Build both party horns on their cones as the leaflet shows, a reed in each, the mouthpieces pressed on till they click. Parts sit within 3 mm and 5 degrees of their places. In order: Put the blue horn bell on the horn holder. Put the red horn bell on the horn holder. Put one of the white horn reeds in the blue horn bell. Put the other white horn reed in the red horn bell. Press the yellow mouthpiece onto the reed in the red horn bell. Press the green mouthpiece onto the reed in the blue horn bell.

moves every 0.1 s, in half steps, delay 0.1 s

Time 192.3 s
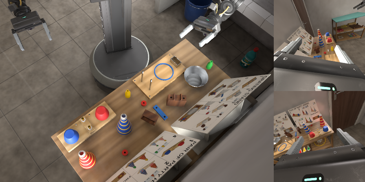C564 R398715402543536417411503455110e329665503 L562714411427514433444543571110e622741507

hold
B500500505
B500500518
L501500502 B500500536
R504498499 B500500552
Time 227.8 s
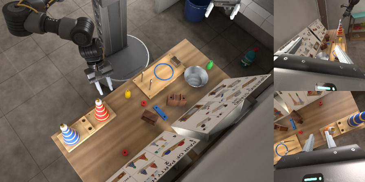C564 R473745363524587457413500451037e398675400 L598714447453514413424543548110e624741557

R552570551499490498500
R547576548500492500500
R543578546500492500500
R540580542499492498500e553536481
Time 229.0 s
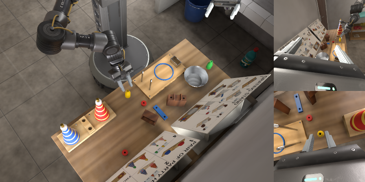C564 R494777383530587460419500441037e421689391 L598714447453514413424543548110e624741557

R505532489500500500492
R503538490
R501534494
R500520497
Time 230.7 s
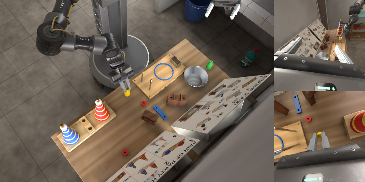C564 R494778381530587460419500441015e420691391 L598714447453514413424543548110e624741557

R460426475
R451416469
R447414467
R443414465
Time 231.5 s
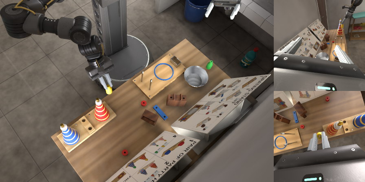C564 R472745368530587460420500441015e393678402 L598714447453514413424543548110e624741557

R436434460
R448450469
R464464477
R483480487
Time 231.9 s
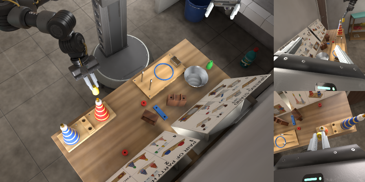C564 R459732360530587460420501441015e383677408 L598714447453514413424543548110e624741557

hold
hold
hold
R509500486498500501500
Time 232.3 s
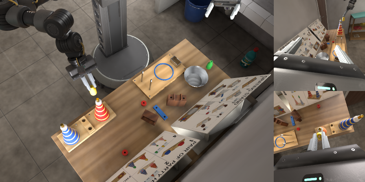C564 R458730359530587460419500441015e382677408 L598714447453514413424543548110e624741557

R518500474
R523506471
R520514473
R513522483
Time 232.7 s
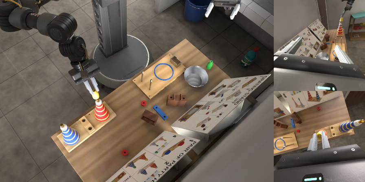C564 R462731354529587460419499441015e386675406 L598714447453514413424543548110e624741557

R503528493
R499526498
R498520501
R501516502
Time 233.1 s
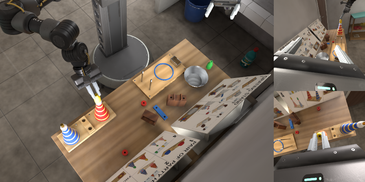C564 R463737353529587459419499441015e387677405 L598714447453514413424543548110e624741557

R501516502
R500516500
R500516500
R497518500e500500500
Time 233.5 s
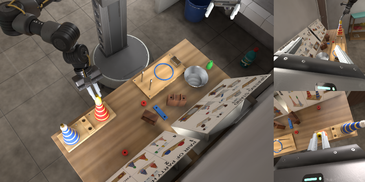C564 R463740353529586459419499441015e387679405 L598714447453514413424543548110e624741557

R499522498
R499522498
hold
hold
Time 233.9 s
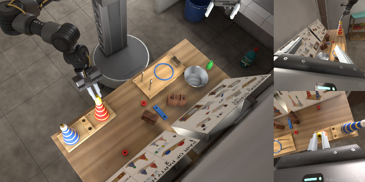C564 R463741353530586458419499441015e386679405 L598714447453514413424543548110e624741557

hold
R499506498
R499502498501500502520
R499500498
hold
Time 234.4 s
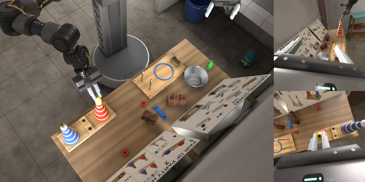C564 R463741353529586459419499441017e387679405 L598714447453514413424543548110e624741557

hold
hold
hold
R500480500
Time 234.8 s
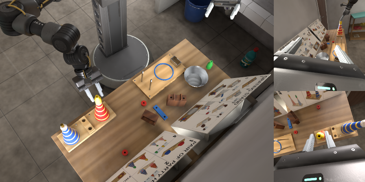C564 R463741353529586459419499441035e387679405 L598714447453514413424543548110e624741557

R501464502
R516462508500498500500
R534474520500494500500
R561490533500490500500
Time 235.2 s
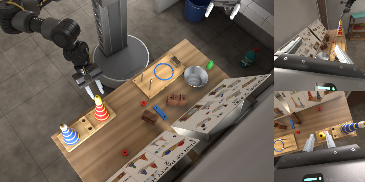C564 R465735354530586459420499440035e388677405 L598714447453514413424543548110e624741557

R580506543499486498500
R591518548499484498500e558484481
R592524549499484498500e565484480
R594524551499484498500
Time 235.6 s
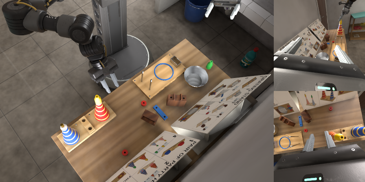C564 R482737363534586462426499432035e397673401 L598714447453514413424543548110e624741557

R595524552499484498500
R594524551499484498500
R594526551499484498500
R592526549500482497500e578500488
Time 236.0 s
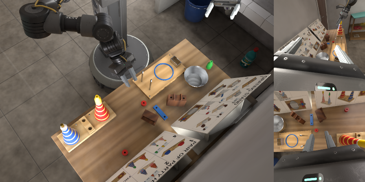C564 R502742373539585465435499424035e413672397 L598714447453514413424543548110e624741557

R592524549499484496503
R591524550498484497500
R592524552499484498500
R592524549499484498500
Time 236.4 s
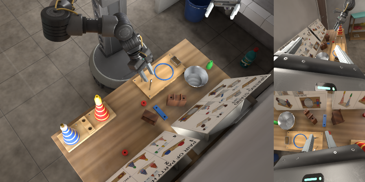C564 R522747384544584469444499417038e431673394 L598714447453514413424543548110e624741557

R594526551500482497500
R594526551500482497500e583514509
R591526550499484498500
R592526552498484497500
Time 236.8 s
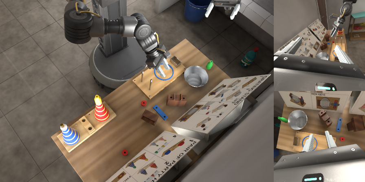C564 R542753394548584475455500411038e450676395 L598714447453514413424543548110e624741557

R592526552499484496500
R591530550500484497500
R588530547500484497500
R591532550499484498500e579526534
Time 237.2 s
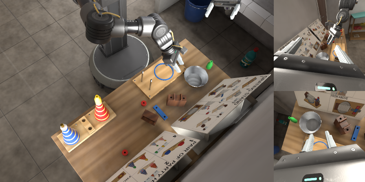C564 R562759405552583481466500406038e468681399 L598714447453514413424543548110e624741557

R591532550498484497500e580528539
R588534550498486497500e575528542
R587534548500486497500
R587534548500484497500
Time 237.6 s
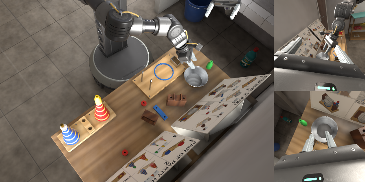C564 R581767416555582486477499403038e485687407 L598714447453514413424543548110e624741557

R588534547500484497500
R586534547500484497500
R580532546499486498500
R566524536498490497500
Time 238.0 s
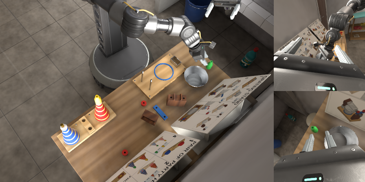C564 R600774426557582494488500401038e500696419 L598714447453514413424543548110e624741557

R545516524499492498500
R521506509500496497500
R506502501
hold
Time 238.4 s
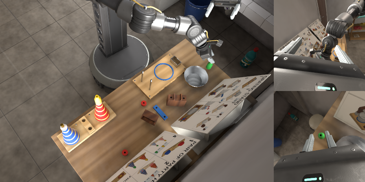C564 R608777430559581496493500400038e509701428 L598714447453514413424543548110e624741557

hold
R503516498500500500497
R508532497498500501491
R506538498
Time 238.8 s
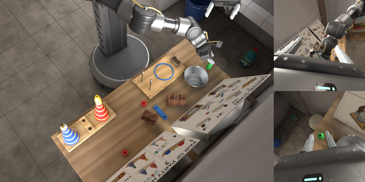C564 R609779430559581496493500400031e509702429 L598714447453514413424543548110e624741557

R503534500500500500500
R499520498
hold
hold
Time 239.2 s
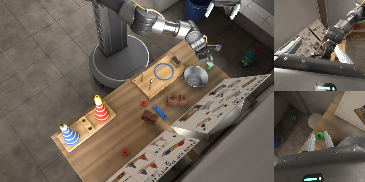C564 R609785430558581496493500400029e510707431 L598714447453514413424543548110e624741557

R500500500500500500471
hold
hold
hold
hold
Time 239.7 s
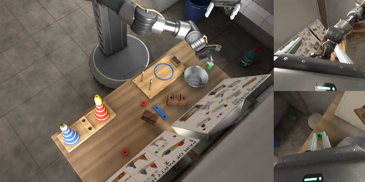C564 R610785430558581496493500400016e510707431 L598714447453514413424543548110e624741557

hold
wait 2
R500480500
R497462500
R487456499500502500500
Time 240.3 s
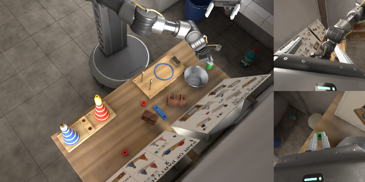C564 R610784430559581496493500400015e510706431 L598714447453514413424543548110e624741557

R473460497500504500500
R454452494500508500500
R436440490500512500500
R423428489500514500500
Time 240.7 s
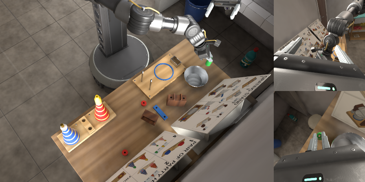C564 R604774429559581494490499401015e505698424 L598714447453514413424543548110e624741557

R419426490501514502500e443432452
R416428487501516502500e441430459
R414432481501516502500
R408440472501518502500
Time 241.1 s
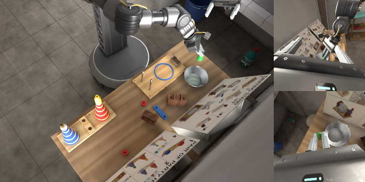C564 R587759427558580487479500402015e493684413 L598714447453514413424543548110e624741557

R408448465501520502500
R405456460501520502500
R404462456500520503500
R403472452500522503500
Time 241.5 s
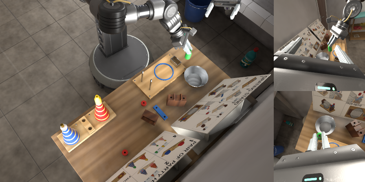C564 R568747420556580480466500406015e477674405 L598714447453514413424543548110e624741557

R402476447501522502500e420470474
R400478444500522500500e416474477
R400480444500522500500e418476483
R400480444500522503500
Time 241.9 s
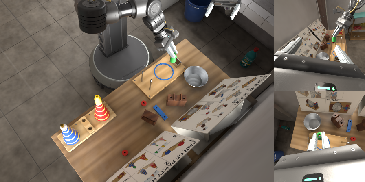C564 R547741410552581472452500412015e460668400 L598714447453514413424543548110e624741557

R401480446501522502500
R404480446501522502500
R403480444501522502500
R400480444500522503500
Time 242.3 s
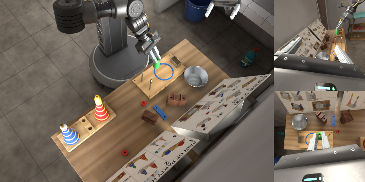C564 R526737398547581464439500421015e441665397 L598714447453514413424543548110e624741557

R401478446498522501500e410490506
R401478446500524500500e409482514
R402478447501522502500e410482518
R401480448501522502500e411492520
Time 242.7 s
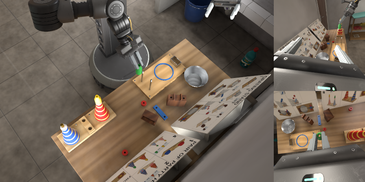C564 R505732387540581457426500432015e421663398 L598714447453514413424543548110e624741557

R400480447500522500500e412496525
R402478447498522501500e418496527
R401476446498522501500e421504527
R401478448500522500500e424516525
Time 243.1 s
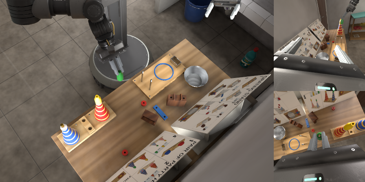C564 R484728376533581451417500445015e402662404 L598714447453514413424543548110e624741557

R401480446500522500500e429520524
R402484443501522502500e440514526
R404488439500522503500e446516524
R410494437498522501500e457522519
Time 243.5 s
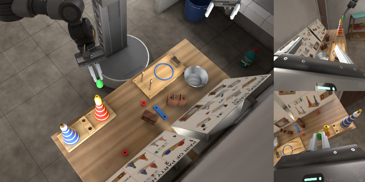C564 R462724364524581447409500459015e387666409 L598714447453514413424543548110e624741557

R411502431498524501500
R414510426498522501500
R420518424498520501500
R426524422498520501500
